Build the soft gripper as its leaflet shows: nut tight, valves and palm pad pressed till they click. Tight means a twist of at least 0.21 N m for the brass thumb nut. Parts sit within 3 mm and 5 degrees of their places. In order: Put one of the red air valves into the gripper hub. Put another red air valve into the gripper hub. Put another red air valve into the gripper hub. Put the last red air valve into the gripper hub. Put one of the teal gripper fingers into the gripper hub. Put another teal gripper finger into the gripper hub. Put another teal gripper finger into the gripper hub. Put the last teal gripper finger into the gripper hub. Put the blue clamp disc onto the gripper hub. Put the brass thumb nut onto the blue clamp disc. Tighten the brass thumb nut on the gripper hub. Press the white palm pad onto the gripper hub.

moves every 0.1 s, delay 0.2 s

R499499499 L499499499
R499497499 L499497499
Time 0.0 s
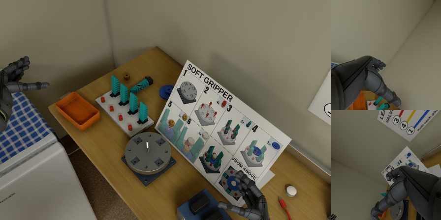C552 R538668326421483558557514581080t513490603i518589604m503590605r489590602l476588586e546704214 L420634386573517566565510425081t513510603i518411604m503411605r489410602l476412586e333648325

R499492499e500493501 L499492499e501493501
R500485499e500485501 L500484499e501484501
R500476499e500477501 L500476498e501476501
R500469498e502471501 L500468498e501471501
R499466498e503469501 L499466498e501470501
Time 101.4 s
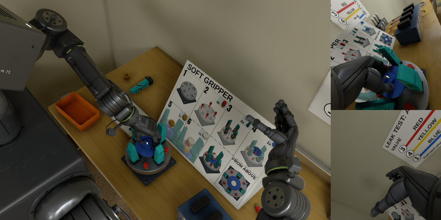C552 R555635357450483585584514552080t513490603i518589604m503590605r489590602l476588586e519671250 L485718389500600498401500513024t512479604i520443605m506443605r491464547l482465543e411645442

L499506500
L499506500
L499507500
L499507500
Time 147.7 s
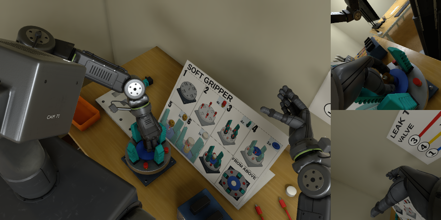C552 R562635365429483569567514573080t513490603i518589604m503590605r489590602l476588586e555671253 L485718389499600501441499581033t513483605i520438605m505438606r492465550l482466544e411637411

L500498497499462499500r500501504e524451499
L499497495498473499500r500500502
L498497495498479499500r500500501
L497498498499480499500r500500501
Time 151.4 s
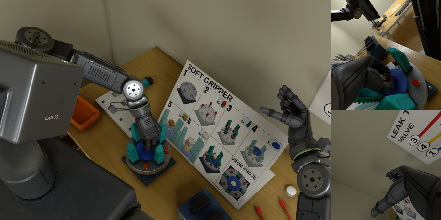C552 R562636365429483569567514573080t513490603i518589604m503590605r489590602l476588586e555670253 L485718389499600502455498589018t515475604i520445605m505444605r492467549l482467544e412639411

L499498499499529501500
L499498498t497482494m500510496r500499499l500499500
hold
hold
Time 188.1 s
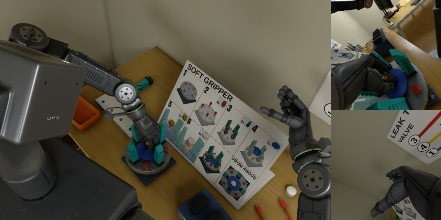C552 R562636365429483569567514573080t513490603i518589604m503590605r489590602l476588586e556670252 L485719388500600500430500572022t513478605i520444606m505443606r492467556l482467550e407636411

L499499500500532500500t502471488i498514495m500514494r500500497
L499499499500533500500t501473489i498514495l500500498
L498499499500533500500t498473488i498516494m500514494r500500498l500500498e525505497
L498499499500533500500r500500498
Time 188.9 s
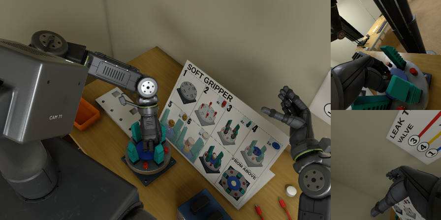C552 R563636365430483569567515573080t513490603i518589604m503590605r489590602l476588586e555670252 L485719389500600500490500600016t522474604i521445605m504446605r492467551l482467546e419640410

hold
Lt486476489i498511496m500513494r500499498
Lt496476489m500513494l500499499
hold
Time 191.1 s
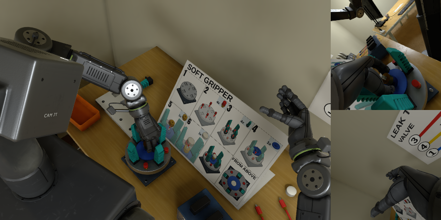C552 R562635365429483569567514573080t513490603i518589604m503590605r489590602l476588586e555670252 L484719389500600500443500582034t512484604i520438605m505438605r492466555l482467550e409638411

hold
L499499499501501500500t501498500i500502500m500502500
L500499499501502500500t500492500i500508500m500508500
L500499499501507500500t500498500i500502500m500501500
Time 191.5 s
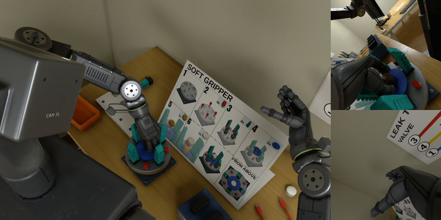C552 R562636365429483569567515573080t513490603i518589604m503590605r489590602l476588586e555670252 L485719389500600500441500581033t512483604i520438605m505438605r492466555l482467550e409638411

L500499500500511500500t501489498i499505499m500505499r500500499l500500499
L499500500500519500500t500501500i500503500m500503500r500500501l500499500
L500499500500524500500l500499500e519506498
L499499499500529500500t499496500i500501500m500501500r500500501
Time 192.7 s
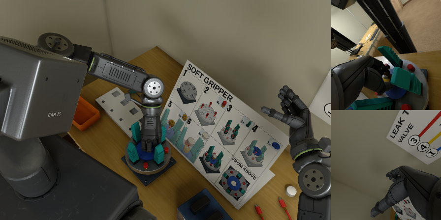C552 R563636365429483569567515573080t513490603i518589604m503590605r489590602l476588586e555670252 L485719389500600500508500600019t518476604i520444605m504445604r492466552l482466547e423641409

Lr500500498l500500498
hold
Lt495476490r500499498l500500498
Lt496482494i500508498m501508497
L499499499500498500500t498494498i500503499m500503499r500500501l500500501
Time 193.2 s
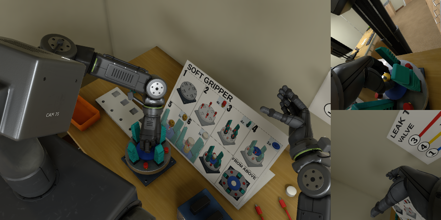C552 R562636365429483569567515573080t513490603i518589604m503590605r489590602l476588586e555670252 L485719389500600500515500599018t517475604i519445604m504445604r492466549l482466544e425642408

L499499499500494500500t500501500i500499500m500499500l500500501e499498501
L499499499500486500500t500501500i499499500m500499500
L499499499500478500500t500501500i499498500m500498500
L499499500501467500500t499501500i500497500m500498500
L499500500500458500500t500503500i500496500m500496500e469494506
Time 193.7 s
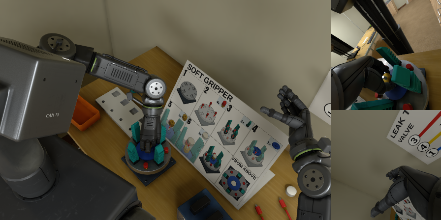C552 R562636365429483569567514573080t513490603i518589604m503590605r489590602l476588586e555670252 L485719388500600500510500600022t518478604i519444605m504444604r492466550l482466544e424641409

L498499500500452500500i500496500
L498499499500452499500i500499500m500499500
L498499499499464499500t499502500r500500501l500500501
L499499499499479499500
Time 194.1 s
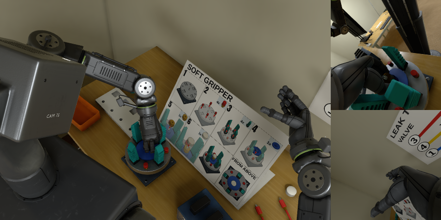C552 R562636365429483569567515573080t513490603i518589604m503590605r489590602l476588586e555670252 L485719389499600501470499595028t517481604i519440605m504440604r492466550l482466544e416640410

L499499499m500499500r500500501l500500501
Lt498501500i500499500r500500502l500500501
Lt497501501i501499501m501498501r500501502l500500502
Lr500501502l500500502
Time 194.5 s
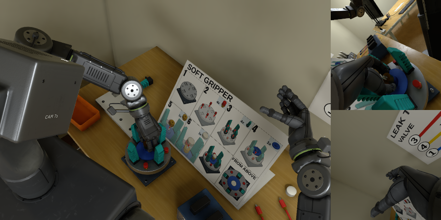C552 R562635365429483569567514573080t513490603i518589604m503590605r489590602l476588586e555670252 L485719389500600500442500581030t517482604i519440605m504440604r492466551l482466545e409638411

Lt497498500i501501500m501501500r500500504l501501504
L499500499500501499500t498494500i500505500m501505500
L499500499500503499500t499494500i500505500
L499500500500507500500t500495500i500505500m500504500
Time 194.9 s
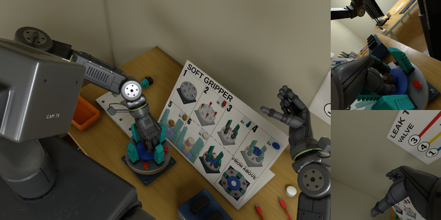C552 R562636365429483569567515573080t513490603i518589604m503590605r489590602l476588586e555670252 L485718389500600500442500581031t513483605i520439605m505439605r492467553l482466548e409638411

L499499500501512500500t500500499i500505500m500505500
L499499499501518500500t500493498i500503499m500503499r500500499
L499499499500524500500t501482495i499508498m499507497r500500498l500500498e517505498
L498500500500528500500t502471489i498512495m499512494r500500497
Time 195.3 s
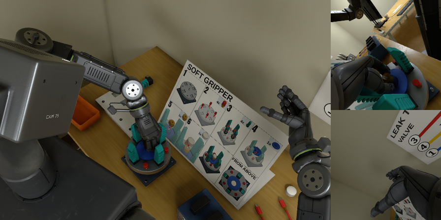C552 R562635365429483569567514573080t513490603i518589604m503590605r489590602l476588586e555670252 L485719389500600500447500585023t513479605i520444606m505444605r492466556l482467550e410639411

L498499500500530500500t501478493i498509497m500509497
L498499499500531500500i498510497m500508497r500500498l501500498e526503496
L498499498500531500500t499477492i499513496m500510496r500500498
L497499499500532500500t498475490i499515495m500511495r500500498l501500498
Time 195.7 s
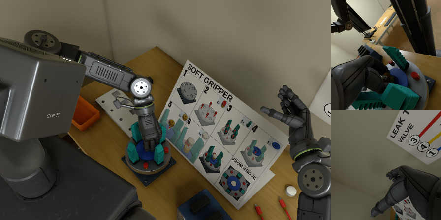C552 R562636365429483569567515573080t513490603i518589604m503590605r489590602l476588586e555670252 L485719389501600500472500596019t515476604i520444605m504445605r492466553l482467548e415641410

L497499499500530500500t496473488i499516494r500500498l500500498
L497499499501522500500t494473489i498516495r500500498
Lt492475489r499500498l500500498
L496499499501506500500
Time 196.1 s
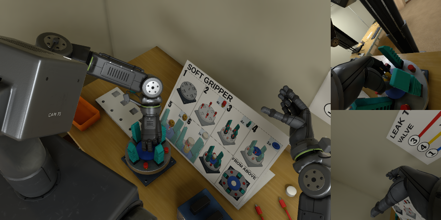C552 R563636365429483569567515573080t513490603i518589604m503590605r489590602l476588586e555670252 L485719389501600500504500600017t519475604i520444605m503447604r492466551l483467546e423641409

L496499499t489475489r500499498l500499499
hold
hold
L496498499t495487496i499508498m501505498
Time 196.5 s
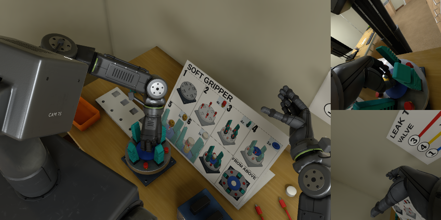C552 R563636365429483569567515573080t513490603i518589604m503590605r489590602l476588586e555670252 L486719389501600500515499599016t520474604i520444605m503447604r492466549l482467544e425642408

Lt501500500i500501500m500501500r500501501l500501500
L496497499t500501500i500499500m500499500
L496497499t499501500i500498500m500498500
L496493500t499501500i500498500m500497500
L498487500t499501500i500497500m500498500e502490502
L499478500t497509500i500492500m501491500r500500502l500500502e502482503
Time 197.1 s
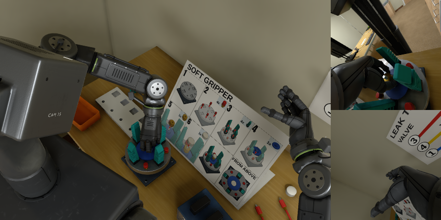C552 R562636365429483569567514573080t513490603i518589604m503590605r489590602l476588586e555669252 L485718388501600501516499599021t521477604i520443605m502445605r492467549l482467544e425641408

L500469500t495513500i500490500m502487500l500500503e501473504
L499464500t494510500m502490500r499499504l501501503e498471504
L498461499500499501500r500500503l500500504e497472503
L497461501499495502500t497502500r500500502l500500503
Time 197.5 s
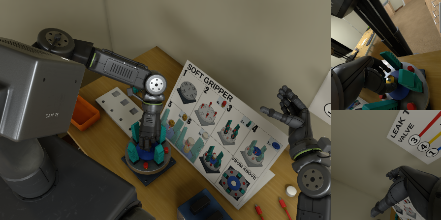C552 R562636365429483569567515573080t513490603i518589604m503590605r489590602l476588586e555670252 L485713389501600501516499599036t518485604i520435606m503437605r492467550l482467545e425637409

L496462504500488504500m501499500r500500502
L493468511499478507500
L491474519499470510500r500500502
L488479525498464511500e477488503
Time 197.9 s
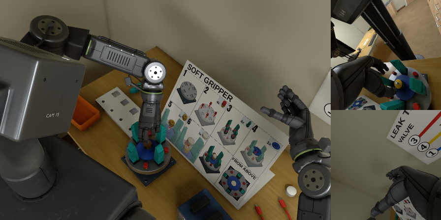C552 R562635365429483569567514573080t513490603i518589604m503590605r489590602l476588586e555670252 L485701389499600501512499599046t513490604i520431606m505432605r492466554l482467549e423628410

L487483528498461512500e474487502
L485486530496460512500e473494502
L485488531495459512500l500500501
L484489532494459511500
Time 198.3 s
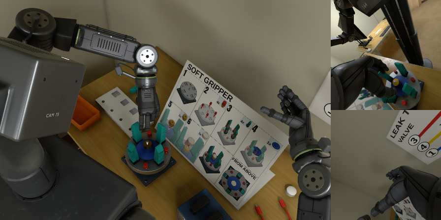C552 R562636365429483569567515573080t513490603i518589604m503590605r489590602l476588586e555670252 L481693396488599497477500597047t513490604i520431606m505431605r492466555l482467549e415624411

L484490533493459510500
L483490533492460509500
L483491533491460508500e473497498
L483492533490460507500e471502497
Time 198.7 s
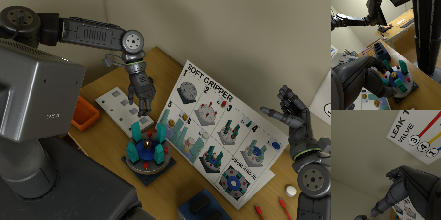C552 R562636365429483569567515573080t513490603i518589604m503590605r489590602l476588586e555670252 L477690405480597484437500577047t513490604i520431606m505431605r492466555l482467550e406623412

L483492533489460506500e469507496
L482493533488460504500e467513495
L481494533488459503500e467511494
L480495533488459502500e468506492
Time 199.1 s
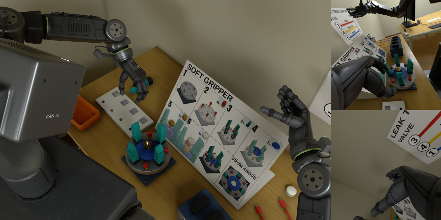C552 R562635365429483569567514573080t513490603i518589604m503590605r489590602l476588586e555670252 L472687415484592465410500543047t513490604i520431606m505431605r492466555l482467550e396624411

L481494532488459501500e467506492
L481495531488460499500e468509489
L481495531488460498500
L480497531488460496500
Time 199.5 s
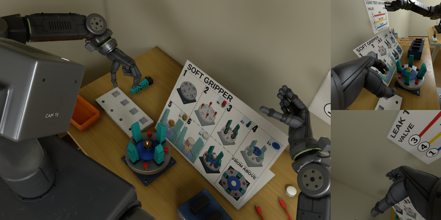C552 R562635365429483569567514573080t513490603i518589604m503590605r489590602l476588586e555670252 L466685425500586449400500500047t513490604i520431606m505431605r492466555l482467550e385626408

L479497531488459495500
L479498531489459494500
L480498530490459493500
L480499529491460492500
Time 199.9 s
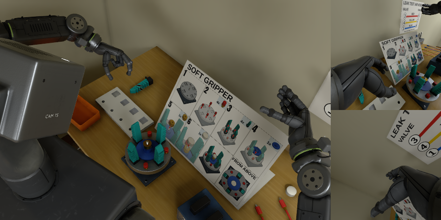C552 R562635365429483569567514573080t513490603i518589604m503590605r489590602l476588586e555670252 L461684435527578444410500457047t513490604i520431606m505431605r492466555l482467550e375629404

L481500528492460491500
L481502528493460490500
L482505527494460489500
L484509523495463489500
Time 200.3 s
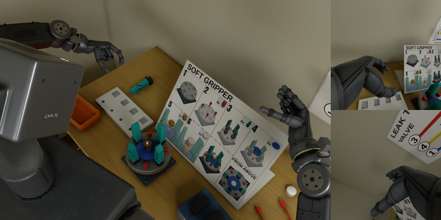C552 R562635365429483569567514573080t513490603i518589604m503590605r489590602l476588586e555670252 L456683445556569454437500423047t513490604i520431606m505431605r492466555l482467550e366630399

L487512517497468490500
L491510509498478494500
hold
L498501501500495499500
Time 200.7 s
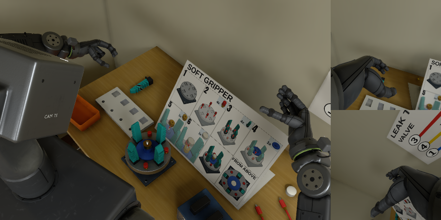C552 R562635365429483569567514573080t513490603i518589604m503590605r489590602l476588586e555670252 L452685454577559478473500404047t513490604i520431606m505431605r492466555l482467550e360631395

hold
hold
hold
hold
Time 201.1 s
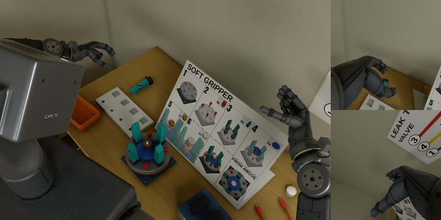C552 R562635365429483569567514573080t513490603i518589604m503590605r489590602l476588586e555670252 L451686456581557486483500401047t513490604i520431606m505431605r492466555l482467550e360631394

Ri501500500r500493501l500499501
Rm501500500r500468497l501483506
Ri502500500m502500500r501447475l505456499
Rr502455458l506448476
Rr501477462l504465460
Rr501496479l501489469
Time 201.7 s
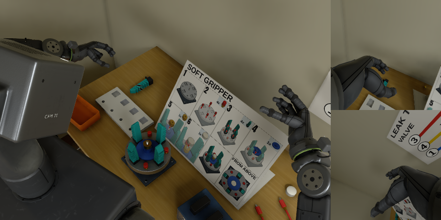C552 R562635365429483569567514573080t513490603i519589604m504590605r490556598l478568592e555670252 L450686456581557486483500401047t513490604i520431606m505431605r492466555l482467550e360631394

Rr500499494l500501486
Rr500500498l500500495
R499502498499500498500r500500496
R495514496495500490500r500501497l500500498e499499496
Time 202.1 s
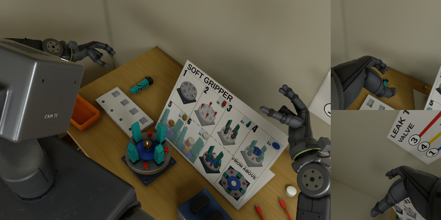C552 R562635365429483569567514573080t513489603i520589604m505590605r491533559l482533553e555670252 L451686456581557486483500401047t513490604i520431606m505431605r492466555l482467550e360631394

R489536492487499474500r500500498e497498489
R484563483477496455500e495495481
R486589471467492437500e494491474 L500499498
R495605455458488426500e493487470
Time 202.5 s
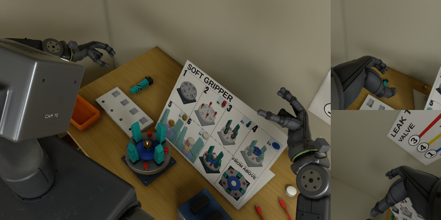C552 R561640365428492569568512572080t513489603i520589604m505590605r491534556l482533550e555670251 L451686456581557486483500401047t513490604i520431606m505431605r492466555l482467550e360631394

R508607439452484421500e493483469
R520594429449481425500e495480471
R528572428451482434500e497480476
R527547439459485449500e500482483
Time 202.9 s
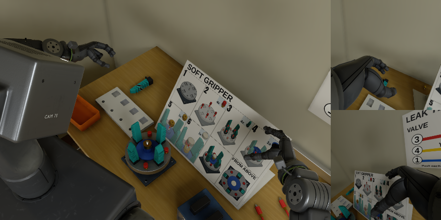C552 R558672353444566551562492578080t513489603i520589604m505590605r491533556l482533550e552667242 L451686455581557486483500401047t513490604i520431606m505431605r492466555l482467550e360631394

R520526458472490467500e501487490
R511511477484494482500e502492496
R505504489
hold
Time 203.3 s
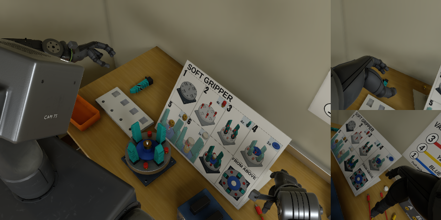C552 R568692332493600506543497590080t513489603i520589604m505590605r491533556l482533550e551662235 L451686455581557486483500401047t513490604i520431606m505431605r492466555l482467550e360631394

hold
hold
hold
hold
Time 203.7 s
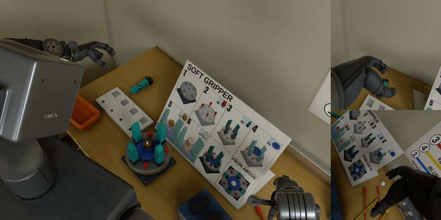C552 R570693330500600500541500591080t513489603i520589604m505590605r491533556l482533550e551661235 L451686456581557486483500401047t513490604i520431606m505431605r492466555l482467550e360631394

hold
R499499499
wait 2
R504496503t500504501i500493501m500496500
R511495508t500509501i500488501m500491500
R522502518t500511501i500486501m500488500
R533514527t500513500i500489500m500488500
R540526533t500512500i500496500m500488500
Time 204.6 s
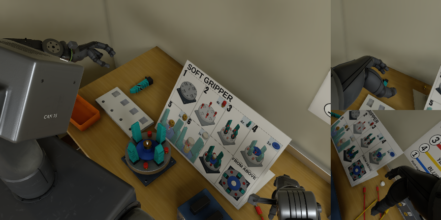C552 R571693331500600500541500591077t513494604i520582605m505585605r491533556l482533550e552660236 L451686455581557486483500401047t513490604i520431606m505431605r492466555l482467550e360631394

R544535536t500505500i500496500m500495500
R544540537t500505500i500496500m500495500
R542544536t500506500i500497500m500498500r500500499
R540546535t501520497i499492499m500491498r500500498l501500498
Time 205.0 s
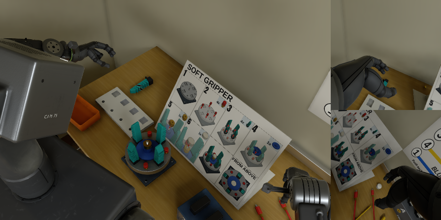C552 R582699340499600499541501591052t513507605i520572606m505571605r491533556l482533550e557663246 L451686456581557486483500401047t513490604i520431606m505431605r492466555l482467550e360631394

R538549533t500504500i500498500m500497500r500500499l501500500
R535552530t500495500i500501500m500501500 L499499499
R530553526t499490501r500500501
R520547518
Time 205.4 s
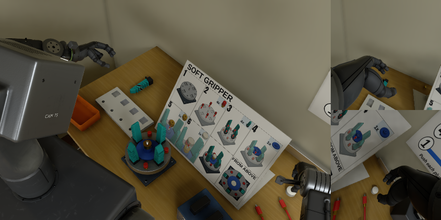C552 R595713351499600499541501591032t513520603i519565605m505565604r491533555l482533549e557672262 L451686455581557486483500401047t513490604i520431606m505431605r492466555l482467550e360631394

R510538510
R503524503
hold
hold
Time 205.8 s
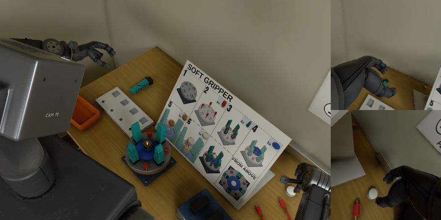C552 R603728359499600500541501591045t513510604i520568605m505569605r491533556l482533550e555676275 L451687456581557486483500401047t513490604i520431606m505431605r492466555l482467550e360631394

hold
hold
hold
R499512499
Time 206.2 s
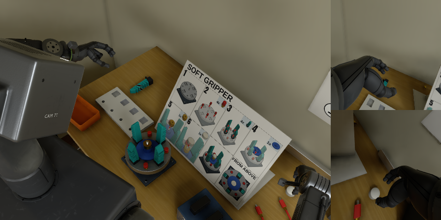C552 R603731359500600500541500591046t513510604i520568605m505569605r491533556l482533550e554677276 L450686456581557486483500401047t513490604i520431606m505431605r492466555l482467550e360631394

R499523498
R499531498
R499529498
R499521499
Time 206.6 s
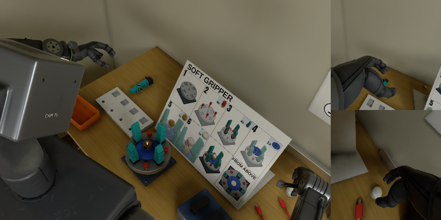C552 R603736359500600500541500591046t513510604i520568605m505569605r491533556l482533550e553678277 L451686456581557486483500401047t513490604i520431606m505431605r492466555l482467550e360631394

hold
hold
hold
hold
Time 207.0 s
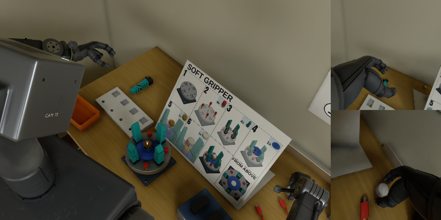C552 R603742359500600500541500591046t513510604i520568605m505569605r491533556l482533550e552680279 L451687456581557486483500401047t513490604i520431606m505431605r492466555l482467550e360631394

R500500499t500504500i500497500m500498500
Rt500509500i500492500m500492500
R500500499t500513500i500488500m500488500
Rt500511500i500488500m500488500
Rt500501500i500499500m500499500
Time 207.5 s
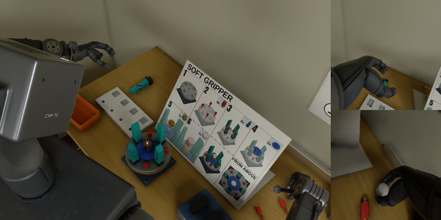C552 R603742359500600500541500591035t513516605i520563605m505564605r491533556l482533550e551680280 L451686456581557486483500401047t513490604i520431606m505431605r492466555l482467550e360631394

Rt501508498i499496499m500498499r500501499l500500499
Rt502517494i499493497m500495497r500500497l500500498
Rt502521493i499490497m500491497
Rl501500498
